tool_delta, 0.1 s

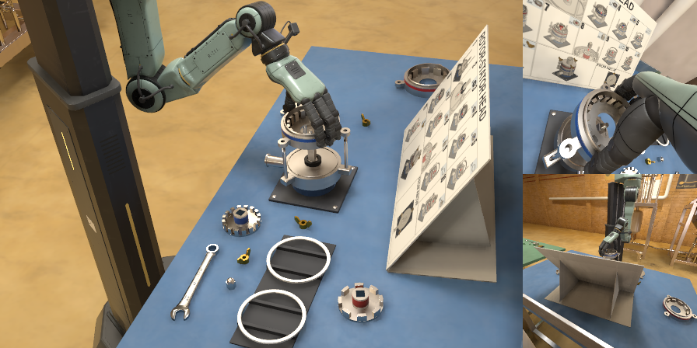R 20 937 1355, 1 100 -4, 67 -4 -74, 115, tips 21 -14 146, 27 132 144, 5 130 150, -16 123 146. Base. Camera 1110, -6 62 78, 100 9 0

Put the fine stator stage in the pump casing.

R499500501500500500496t495528503i499475506m500476502r502495501 B500500500
